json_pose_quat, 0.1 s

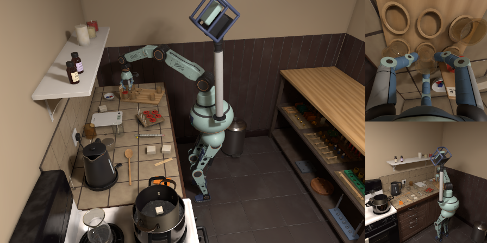R 575 -326 988, 0 0 -100, 65 76 0, 38, tips 0 -27 146, 24 14 146, -23 14 146. Base. Camera 328 1704 2034, -8 -81 -57, -99 11 -2
{"arm": {"position": [0.575, -0.326, 0.988], "rotation": [0.001, 0.346, 0.938, -0.001], "gripper": 0.038, "thumb": [0.000, -0.027, 0.146], "index": [0.024, 0.014, 0.146], "middle": [-0.023, 0.014, 0.146]}, "base": [0.000, 0.000, 0.000]}

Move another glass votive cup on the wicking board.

{"arm": {"position": [0.574, -0.326, 0.984], "gripper": 0.023, "thumb": [0.000, -0.017, 0.142], "index": [0.012, 0.006, 0.141], "middle": [-0.013, 0.007, 0.142]}}
